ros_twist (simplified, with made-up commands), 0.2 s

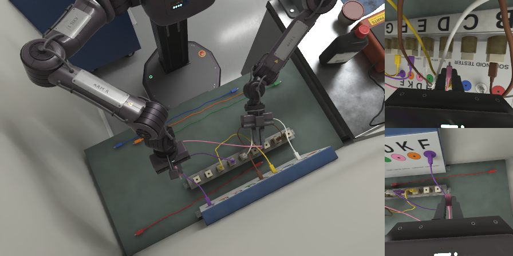R 612 -274 229, 42 0 -91, 0 -100 0, 12. L 652 40 121, 90 -31 -31, 32 95 0, 12. Base. Camera 685 -252 1143, -19 9 -98, 44 90 0

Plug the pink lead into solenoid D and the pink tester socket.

right_twist: {linear: {x: -0.001, y: -0.002, z: 0.000}, angular: {x: 0.00, y: 0.00, z: 0.00}}
right_gripper: {position: 0.000}
left_twist: {linear: {x: 0.009, y: -0.043, z: -0.002}, angular: {x: 0.00, y: 0.00, z: 0.00}}
left_gripper: {position: 0.000}
cmd_vel: {linear: {x: 0.000, y: 0.000}, angular: {z: 0.00}}
